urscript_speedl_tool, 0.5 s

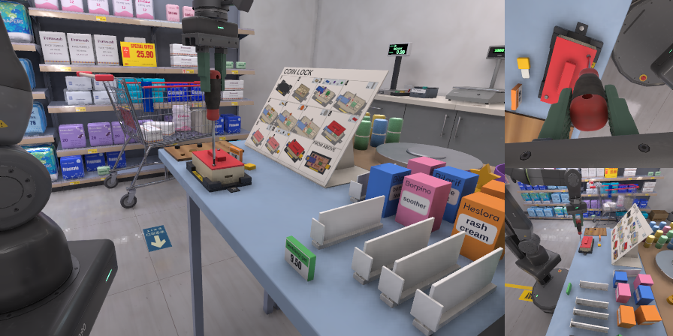R -80 41 621, 1 100 -1, -61 0 -79, 31. Base. Camera 266, 1 33 94, 100 -3 0

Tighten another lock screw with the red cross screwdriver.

speedl(in_tool([-0.001, 0.001, 0.000, -0.02, -0.01, 2.06]), a=5)
rq_move(255)
set_base([0.000, 0.000, 0.000])
